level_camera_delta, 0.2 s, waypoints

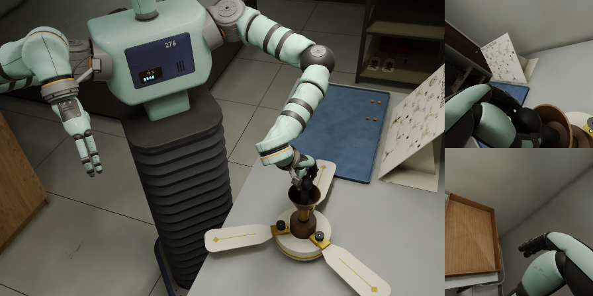R -303 527 589, 0 100 0, 38 0 -93, 81, tips 13 -10 103, 18 89 104, 3 90 105. L 142 864 786, 0 100 0, -79 0 -62, 36, tips 19 -16 104, 17 -67 105, 2 -64 105. Base. Camera 1938, -6 67 74, 100 10 0

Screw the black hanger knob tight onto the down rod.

R500500499 L500503499500496500502t500502500i500499500m501498500 B500500500
